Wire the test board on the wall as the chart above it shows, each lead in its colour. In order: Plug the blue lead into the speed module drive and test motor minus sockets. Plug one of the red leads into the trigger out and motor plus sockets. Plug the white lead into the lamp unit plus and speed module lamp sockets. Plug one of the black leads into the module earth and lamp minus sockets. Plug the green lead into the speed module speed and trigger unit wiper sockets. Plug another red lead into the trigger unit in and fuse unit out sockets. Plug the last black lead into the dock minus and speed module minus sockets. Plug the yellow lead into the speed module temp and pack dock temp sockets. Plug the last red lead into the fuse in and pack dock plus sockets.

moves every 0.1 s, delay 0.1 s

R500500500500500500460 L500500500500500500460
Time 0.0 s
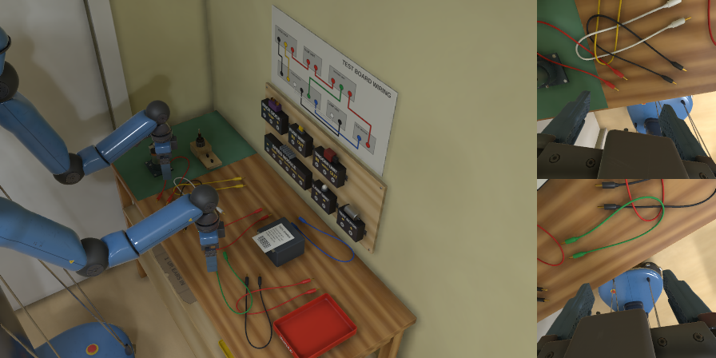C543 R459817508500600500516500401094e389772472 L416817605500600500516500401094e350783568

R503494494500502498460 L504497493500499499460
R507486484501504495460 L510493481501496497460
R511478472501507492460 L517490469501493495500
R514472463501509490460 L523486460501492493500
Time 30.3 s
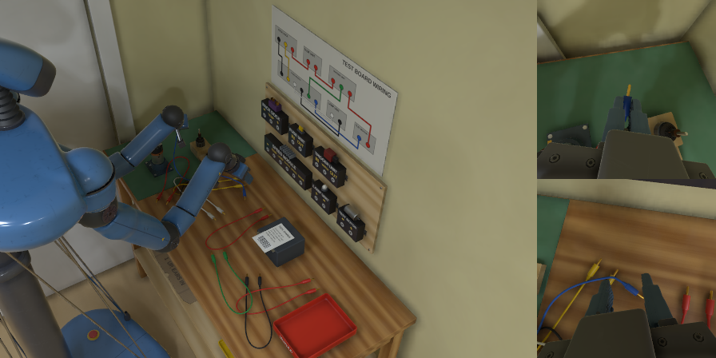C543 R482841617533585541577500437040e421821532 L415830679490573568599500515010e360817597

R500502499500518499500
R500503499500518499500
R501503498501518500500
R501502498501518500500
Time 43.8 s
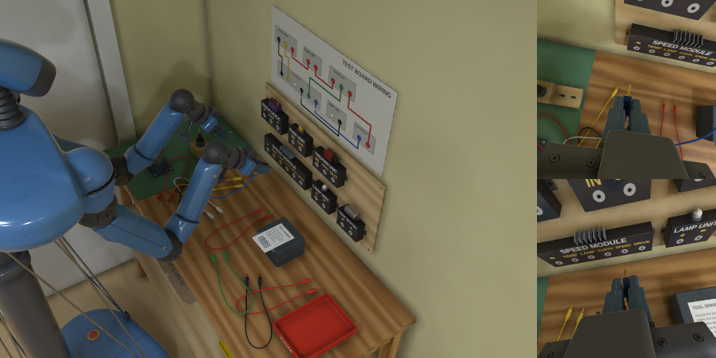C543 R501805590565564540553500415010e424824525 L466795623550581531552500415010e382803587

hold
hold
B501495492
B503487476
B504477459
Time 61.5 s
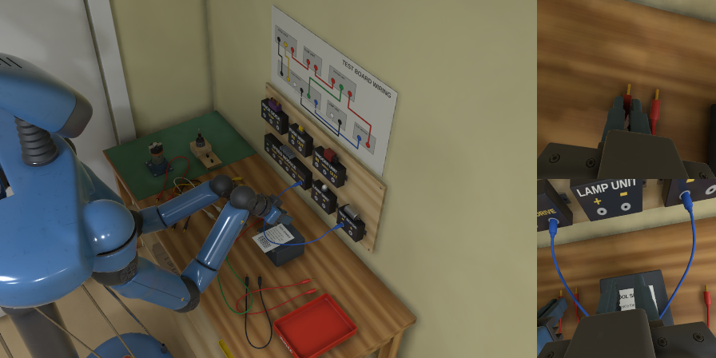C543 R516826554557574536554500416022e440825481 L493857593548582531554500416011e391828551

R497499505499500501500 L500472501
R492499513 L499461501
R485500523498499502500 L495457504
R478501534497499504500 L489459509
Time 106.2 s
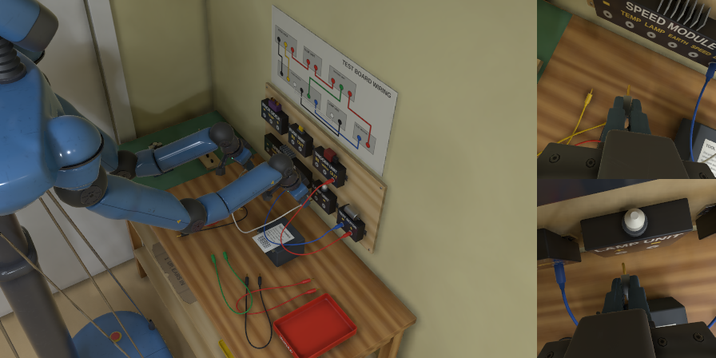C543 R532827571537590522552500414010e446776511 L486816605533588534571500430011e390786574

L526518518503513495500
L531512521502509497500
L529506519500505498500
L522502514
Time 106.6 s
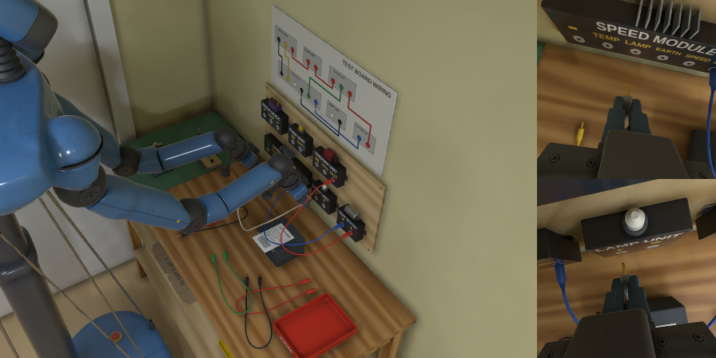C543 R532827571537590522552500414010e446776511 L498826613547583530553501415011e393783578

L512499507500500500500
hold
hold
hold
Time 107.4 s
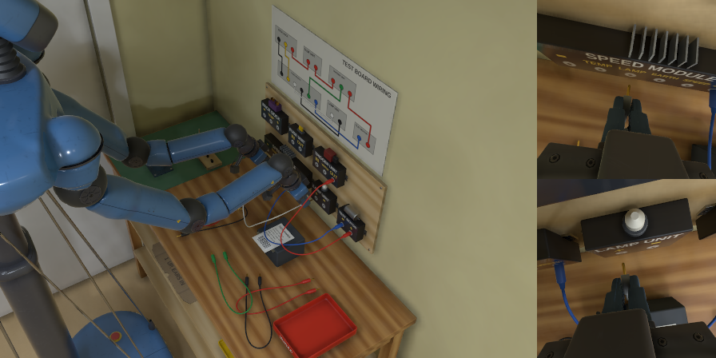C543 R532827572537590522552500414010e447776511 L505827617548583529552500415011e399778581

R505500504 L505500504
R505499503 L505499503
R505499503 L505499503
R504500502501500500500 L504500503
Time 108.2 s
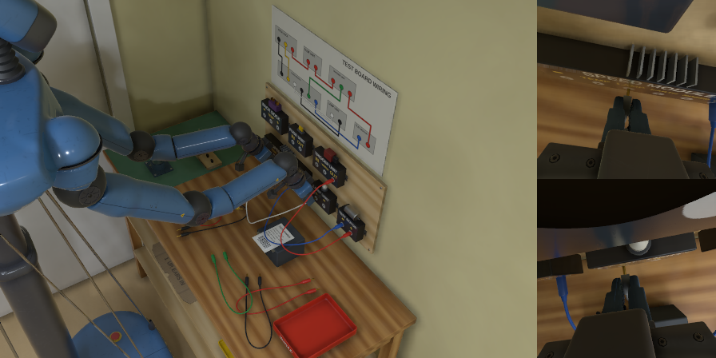C543 R536827574537590523552500414010e450771513 L508826620548583529552500415011e403774583

hold
R505500504 L505500503
R508500505 L508500505
R510500506 L510500506
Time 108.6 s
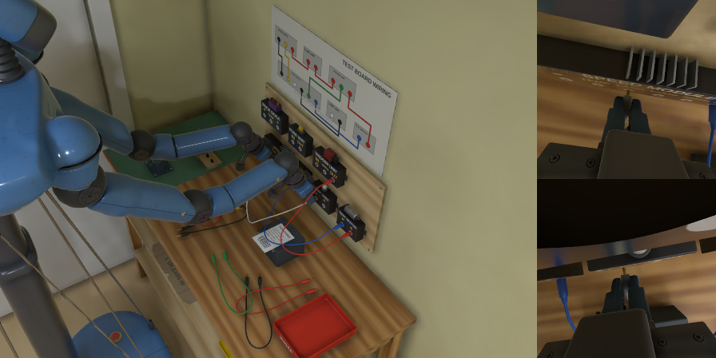C543 R536827574537590523552500414010e451771514 L509826620548583529552500415011e404773583

R511500507 L510500507
R513500508 L512500508
R514500509 L514501509
R514500508 L513501508
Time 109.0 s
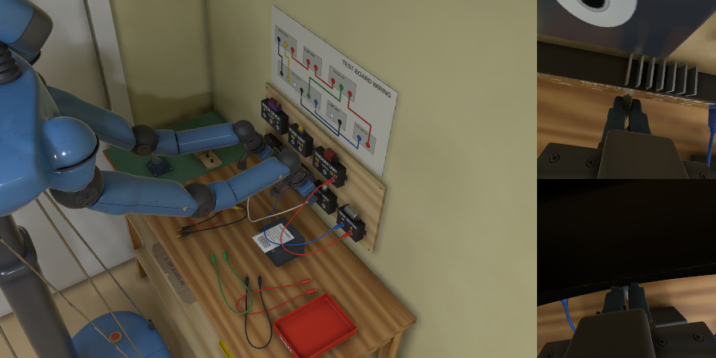C543 R537827575536591522552500414010e454766516 L510826621547583529552500414011e407769584

L511501507
hold
hold
R507500505 L508501505
R504500503 L505501503
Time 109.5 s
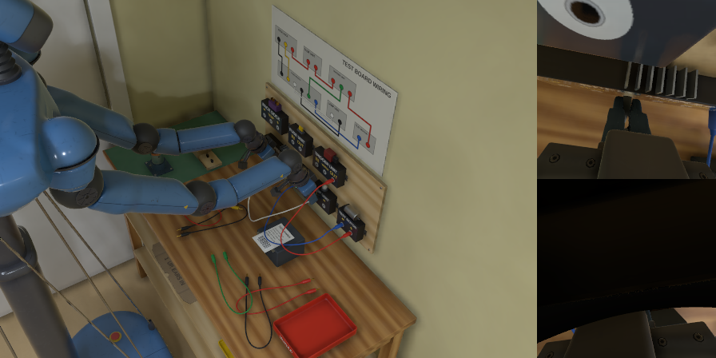C543 R538827575536591522552500415010e455765516 L511826621547584528552500415011e408768584

R501500501 L502501501
R499500499 L499501500
R498500499 L499501500
hold
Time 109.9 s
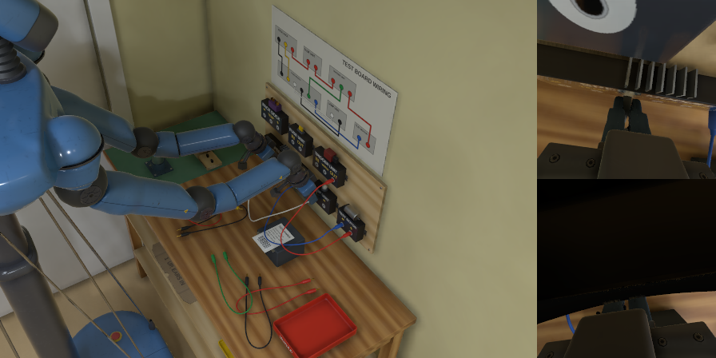C543 R538827575537590523552500415010e452769515 L511826621548583529552500415011e405771584

hold
R499500499500500500512 L499500500500500500512
hold
R498500499
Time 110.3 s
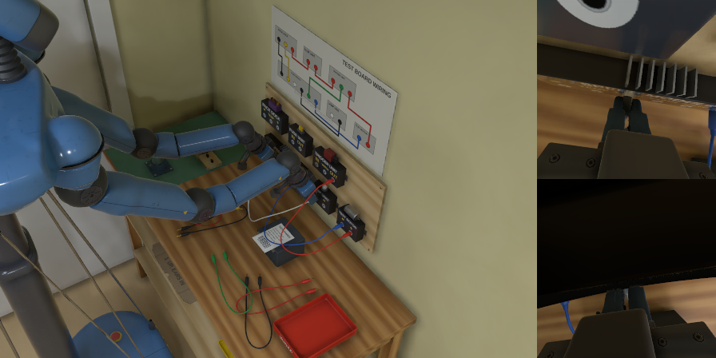C543 R538827575538590523552501415010e452770514 L511826621549582529552500414011e405772583

hold
R498499499 L499498499
R495496497500500499500 L495495497
R491492494501500498500 L489492492
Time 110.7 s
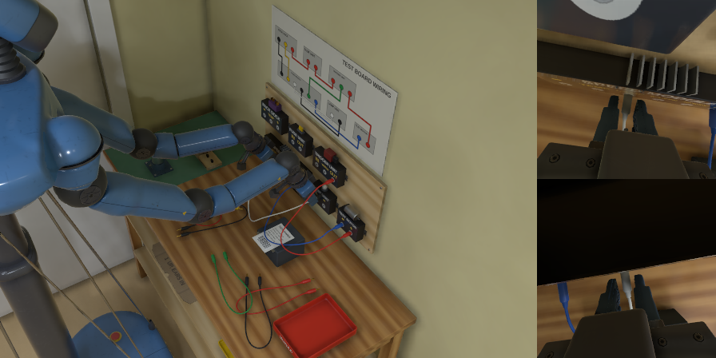C543 R538827575538590523552500414022e451770514 L510826621549582529552500415023e404772583

R484491490504500494500 L477491484
R478491486507500489500 L465491478
R475492484509500485500 L459494474500504500500
R475493484510500484500 L459498472500508501500
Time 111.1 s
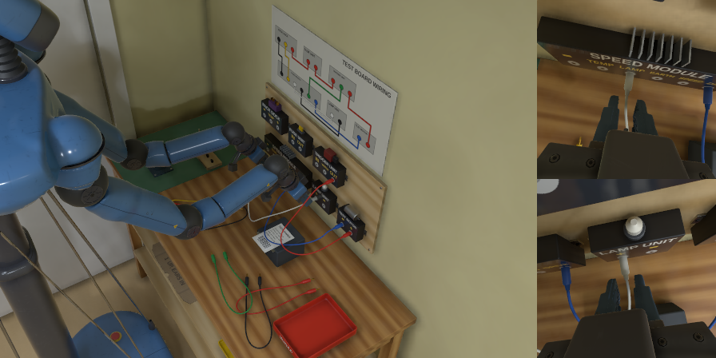C543 R531824571545585528552500414022e441782507 L501823615549582529552500414023e394782579

R475495485510500484500 L468503477500512502500
R476495485510500484500 L480506483499516503500
R475496486510497485500 L487507488499518503500
R473498489509494487500 L490507490499519503500
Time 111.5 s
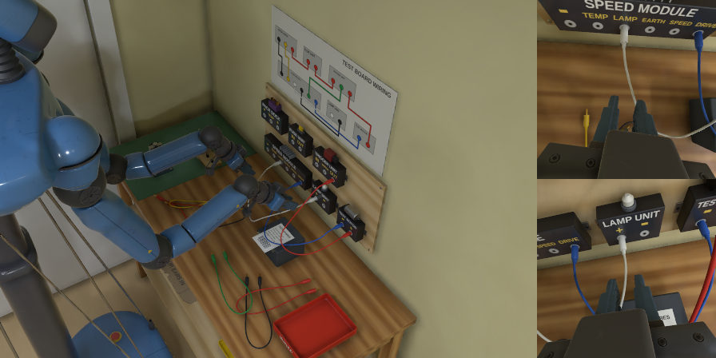C543 R520821564564566539552500415022e421795493 L486823605551584520536500407023e381791576

R474501494506490491500 L490507490499519503500
R476504499503485496500 L490506490499518503500
R479506503500482500500 L490506490500518503500
R481508506498482502500 L490507490500519503500
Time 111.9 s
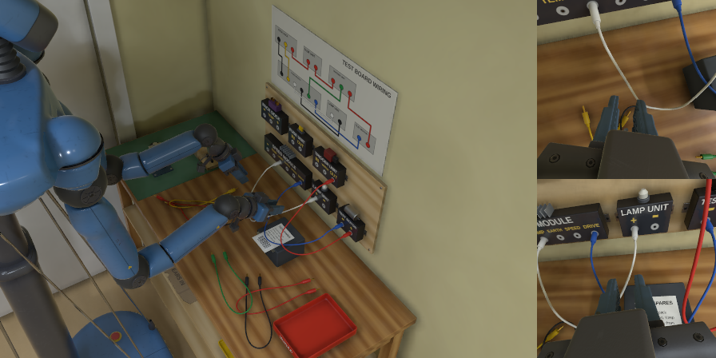C543 R510821561566554552562500421022e407799482 L482826601551586506512500401023e377792577

R481508507498482502500 L490507490500519503500
R481508506497481502500 L489507490500518503500
R481508505497481502500 L490506491500516503500
R481507505497481502500 L491505493500514503500
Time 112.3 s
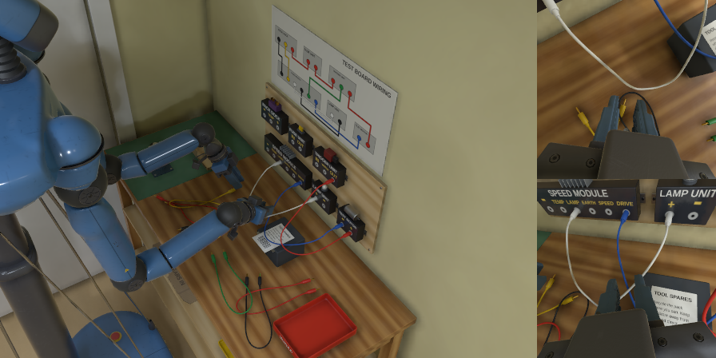C543 R500824564546557568583500444022e407800481 L477829597546588491480500402023e375793577

R481507505496481502500 L494503495500510502500
R482508504496482501500
R485507504497485501500
R488505503498489501500
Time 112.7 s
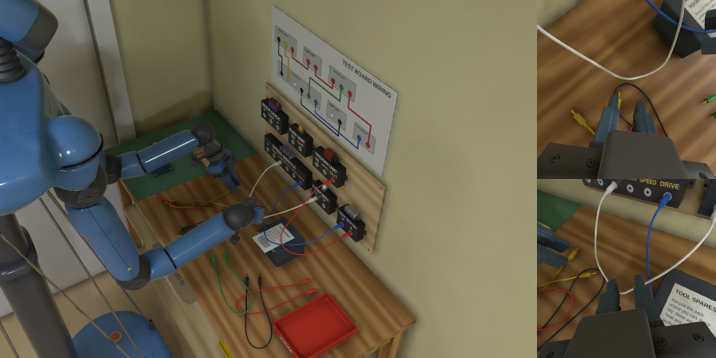C543 R492828566524562575595500470022e410799482 L475831594542589485466500406023e376793578

R493502501499494500500
hold
hold
hold
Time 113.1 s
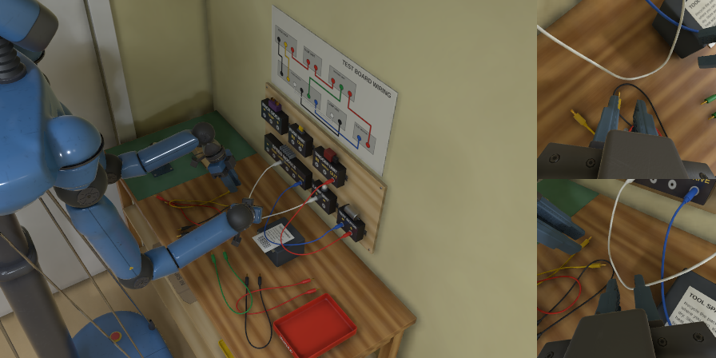C543 R489829567516563576598500480022e411799482 L475831594542589485466500406023e376793578

R500498500 L500498500
R500492500e501492501 L500492500e500493500
R500484500e501483501 L500484500e500484500
R500477500e501479501 L500478500e500479500
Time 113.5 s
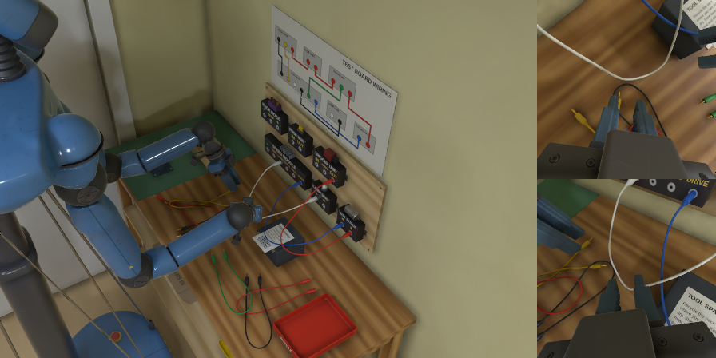C543 R489827567516563576598500480022e411798482 L475828595542589485466500406023e376791578

R499474500e501479501 L499474499e501479500
R500475500e501479501 L499475500e500479500
R500478500e501479501 L500478500e500479500
R500480500e501479500 L500480500e500480500
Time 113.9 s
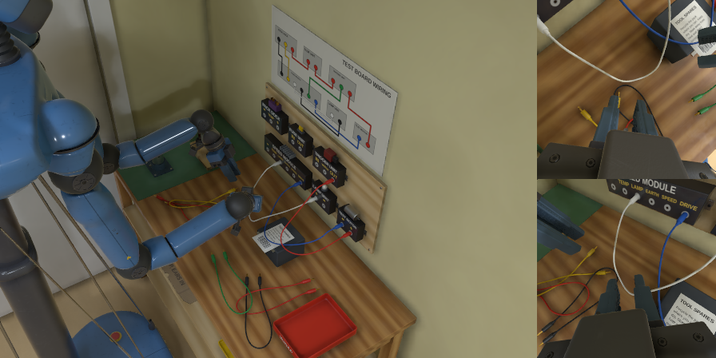C543 R489816567516563576598500480022e411788482 L475818594542589485466500406023e376782578

R500481500e500480500 L500481500e500480500
R500480500e501480500 L500481500e500480500
R499482499e500480500 L499482500e499480500
R499487499e500481500 L499487500e499481499
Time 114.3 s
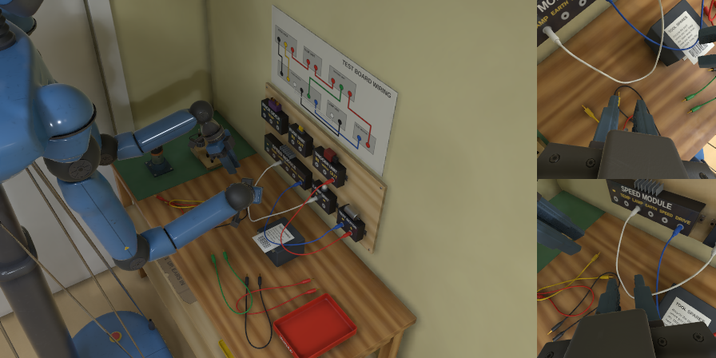C543 R489808567516563576598500480022e411779482 L475810595542589485466500406023e376773578

R500495500
hold
hold
L501498500
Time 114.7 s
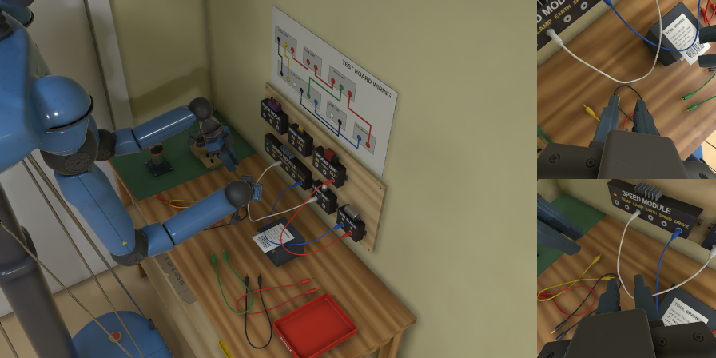C543 R489805567516563576598500480022e411775482 L474807594542589485466500406023e375768578

hold
R499499499499500500500 L499499499501501500500
R499501495498504501500 L496501497501505501500
R499503490496509502500 L494503495501510501500
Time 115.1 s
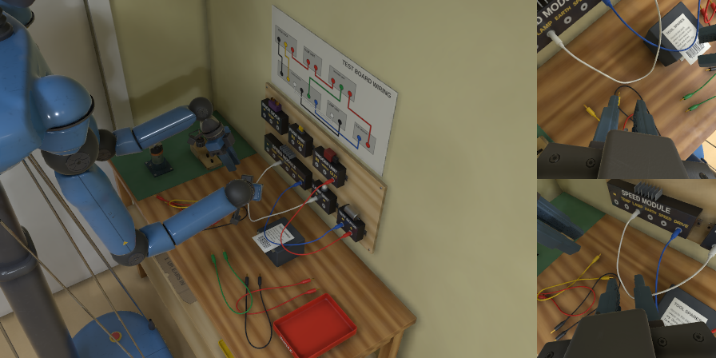C543 R489805567516564575598500480022e411775482 L475807594542590485465500406023e376769578

R498506486494513502500 L492504493501514502500
R498507483492515502500 L489506492501517503500
R498507482492516503500 L488506491501519502500
R498507482492517504500 L488506491502519502500
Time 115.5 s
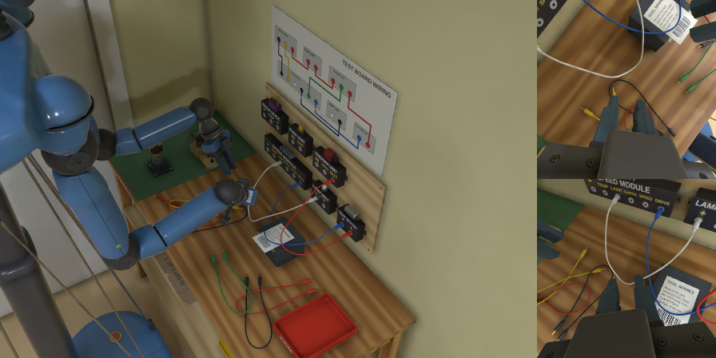C543 R488808560528572564592500460022e406776480 L470809591534591477444500417023e376768578

R498507482492517504500 L488506492502518503500
R497507482493516504500 L489506492502518503500
R497508482493516505500 L489506492502518502500
R497507482493517505500 L489506492502518502500
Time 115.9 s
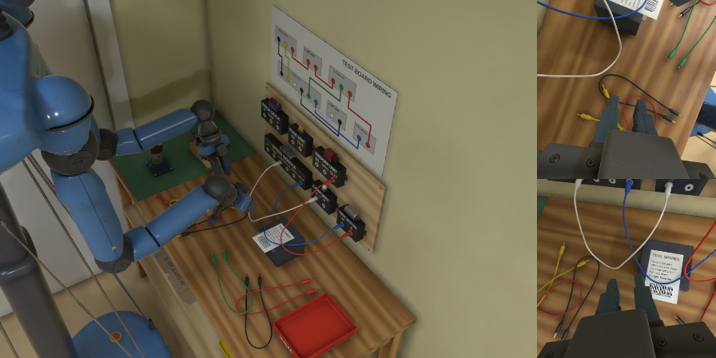C543 R487811552537580547578500438022e402776478 L465812588524593472423500436023e376768578

R496507482494517506500 L488506492502518502500
R496507482494516506500 L488506492502518501500
R496507482494516506500 L488506492503518501500
R496507482495517507500 L489506493503518501500
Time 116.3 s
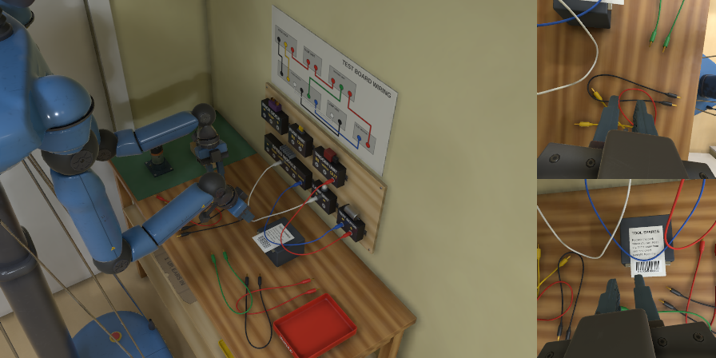C543 R485814544539587530560500420022e401776477 L460815584514594470409500460023e376768578

R495507482496517508500 L489506493503518502500
R495507482496516508500 L489506492503518501500
R495507482496516507500 L489506493503518501500
R494506483497516508500 L488506494503518501500
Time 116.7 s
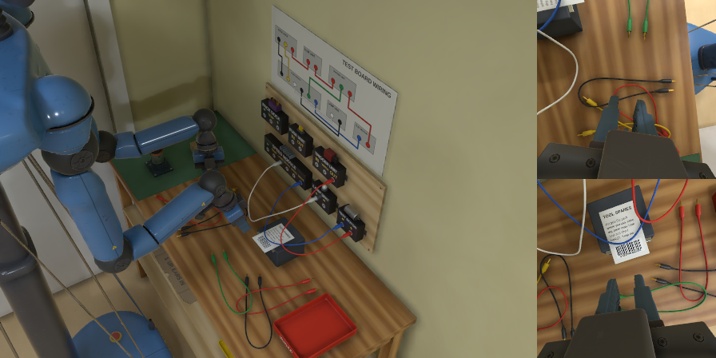C543 R483818537535593515538500408022e402776478 L455818581504596472401500486023e376769576

R494506483497516508500 L488506493502519500500
R494506483497516508500 L489506493503519500500
R494507483498517508500 L490506493503518500500
R494506484499517509500 L489506493503518500500
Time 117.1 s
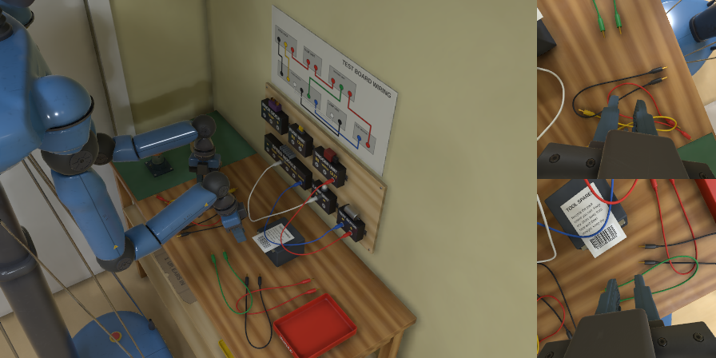C543 R480820529525597503514500401022e403776479 L450821578496597476401500515023e375769574

R494506484500516509500 L489506494503518499500
R494506484500516508500 L490506494503518499500
R493506484500516508500 L490505493502518499500
R493506485501516509500 L489506493502518499500
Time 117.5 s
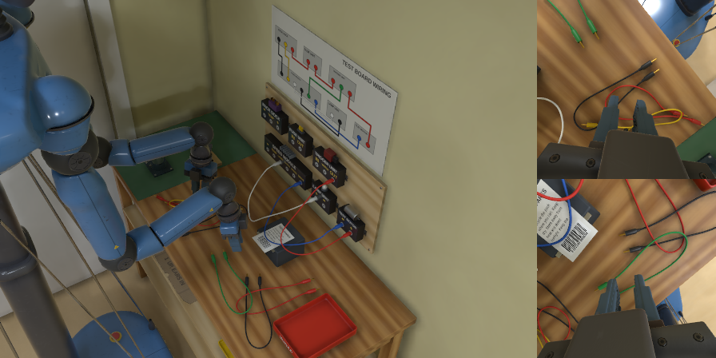C543 R478823523514599499492500400022e404776479 L446823576492598482408500539023e372770572

R494506484502517509500 L489506493502518499500
R494506485502517508500 L490506494503518498500
R494506485502516508500 L491506494503518498500
R494506485503516508500 L490506494502518498500
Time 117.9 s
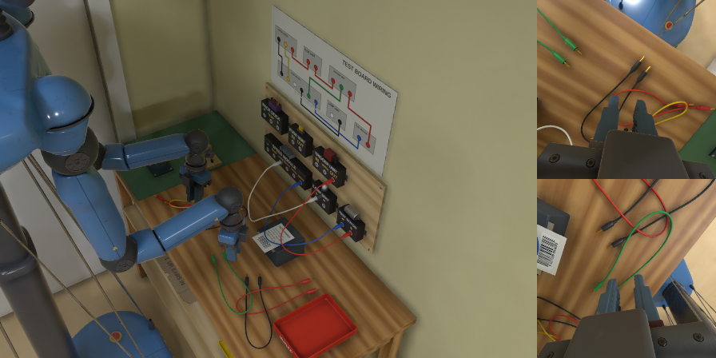C543 R475826516501600500467500406022e405776478 L441826573490599488422500563023e368772570

R494506486504516507500 L490506493502518498500
R493505486504516507500 L490507493501518498500
R494505487504516507500 L490509493500518500500
R495505487505517507500 L490512493499517502500
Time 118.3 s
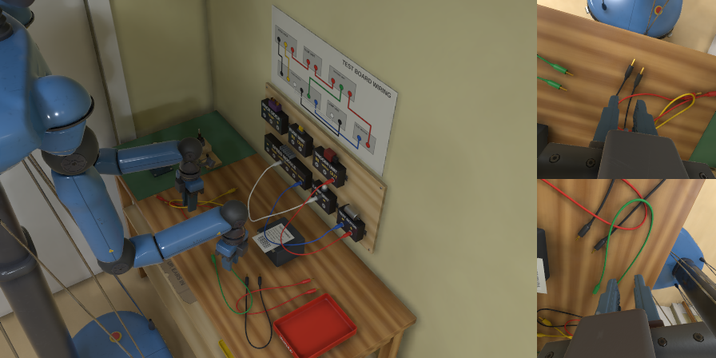C543 R472829509489599508442500418022e404776477 L436829570490599493445500584023e363773568

R495506487505517506500 L491519495497513507500
R495506487505516506500 L492525496494509512500
R496505489505514505500 L495526497493505515500
R498503491504511504500 L496526498493501515500
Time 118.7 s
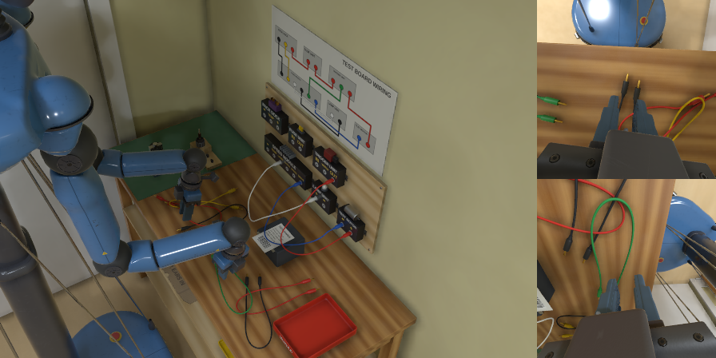C543 R469831503483597519424499435022e402776475 L433839568476597490461500592023e366773568

R499502495503506502500 L497521499494500513500
L497515499495500510500
L498507499498500505500
hold
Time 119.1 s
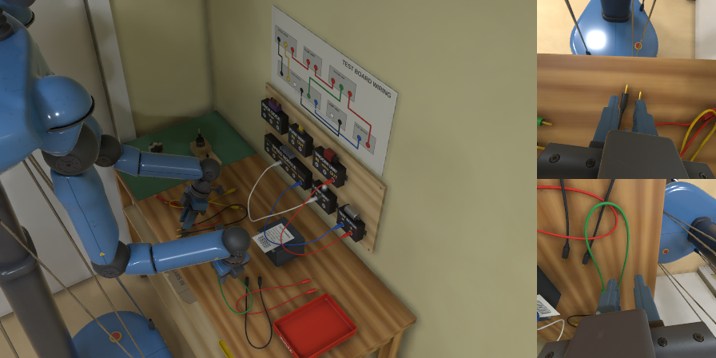C543 R469832502483595524419500442022e400776475 L431847567459589483462500592023e380767570

L499499500500500500500
hold
L500500500
L501502500
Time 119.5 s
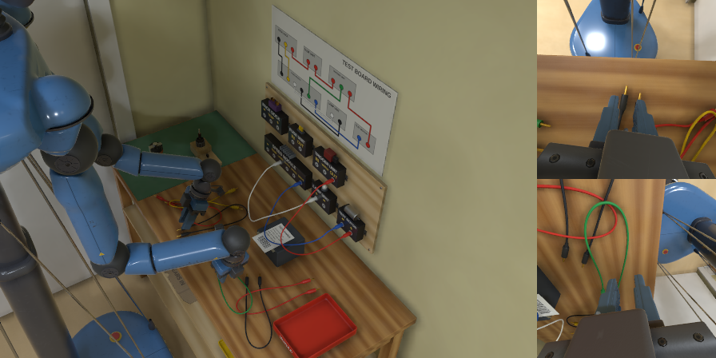C543 R469832502483596524419500442022e400776475 L431847567458589483462500592023e381767570

L501509499501501499500
L501516498501502498500
L501518497501502498500
L501518498501502498500
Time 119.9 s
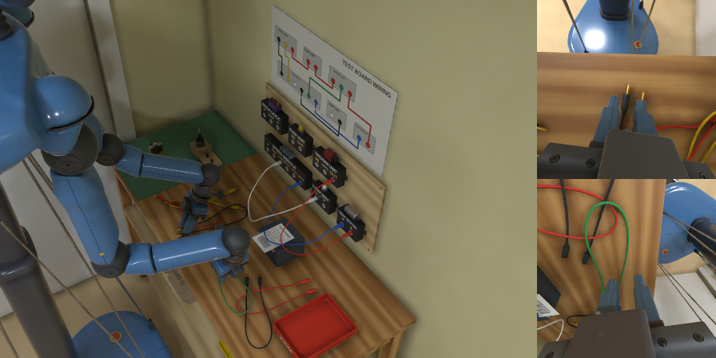C543 R469832502483596524419500441022e400776475 L432852567459590485464499593023e382766570

L500515499
L500510500500500499500
hold
L500501500
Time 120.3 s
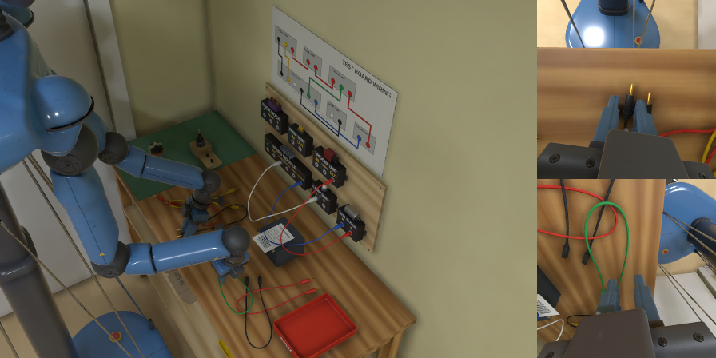C543 R469832502483596524419500441022e400776475 L432858566461591486465499594023e386764569

hold
hold
L499500500500500500478
hold
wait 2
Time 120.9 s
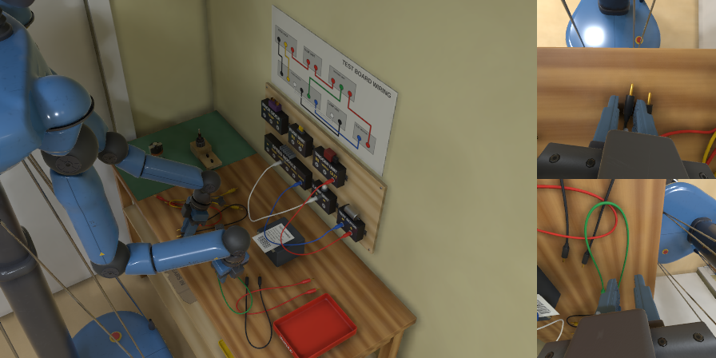C543 R469832502483596524419500441022e400776475 L432858566461591486465500594019e386764569

L500500500
hold
L500497500
L501488500501500497500
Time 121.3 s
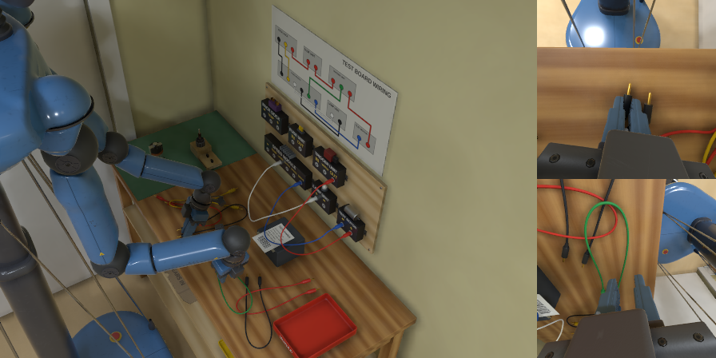C543 R469832502483596524419500441022e400776475 L432858566461591486465500594010e386764569

L502476500503500493500
L502465501504500491500
L501459501504499491500
L501457500503495493500
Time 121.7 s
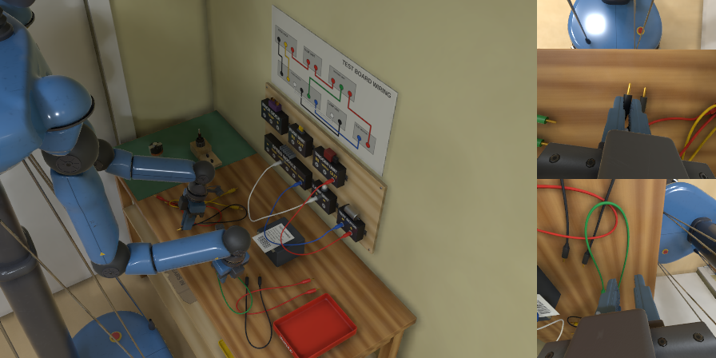C543 R469832502482595524419500441022e400776475 L433846566471595490465499594010e374770568

L502459499502491495500
L502469499500487499500
L501482499498484503500
L501490498496482506500
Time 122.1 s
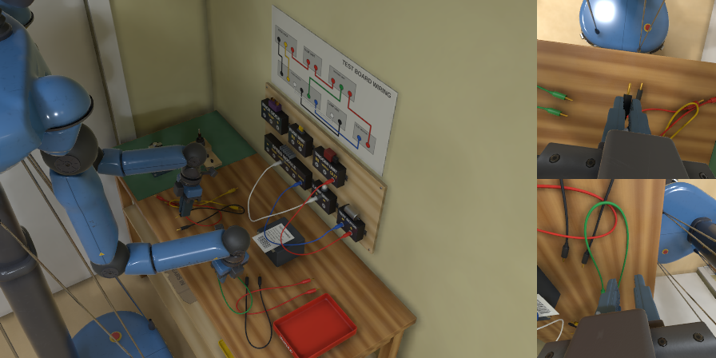C543 R469832502483595524419500441022e400776475 L433831566478597487450500587010e366773568

L500492498495483506500
L500493498495483506500
L501493497495483505500
L501493497495483505500
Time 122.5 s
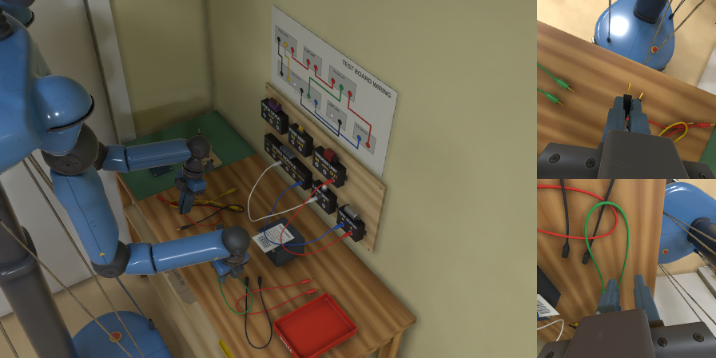C543 R469832502483596524419500441022e400776475 L433828565474593474429500571010e369772570

L501493497494483505500
L501493497493484504500
L501494498493484503500
L501494498494483503500
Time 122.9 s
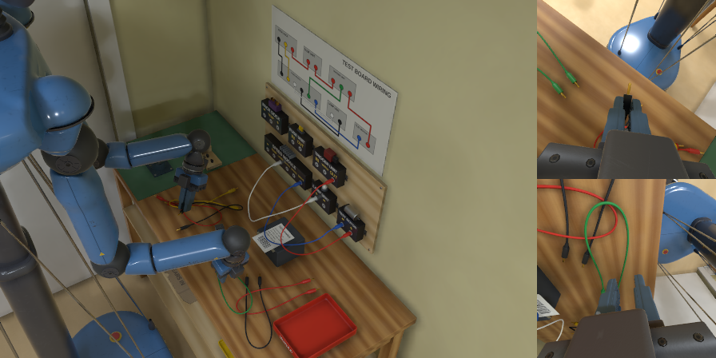C543 R469832502483595524419500441022e400776475 L434825564476588459414500551010e370771572

L502493497494483503500
L503493497493483502500
L503493497492483502500
L502493498492483501500
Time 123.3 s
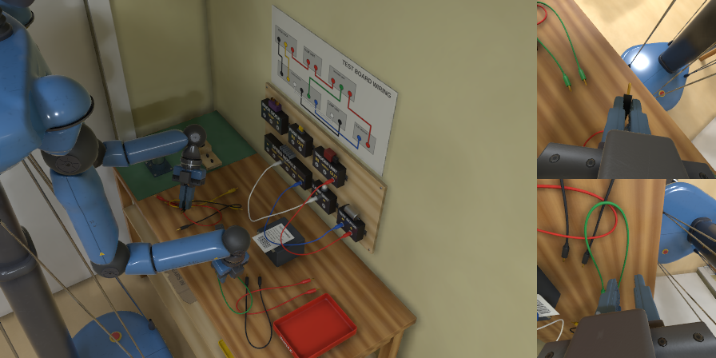C543 R469832502483596524419500441022e400776475 L435822563485583446404500526010e367772573

L503493498493484501500
L503493498493484501500
L503493499493483500500
L503493499492483499500
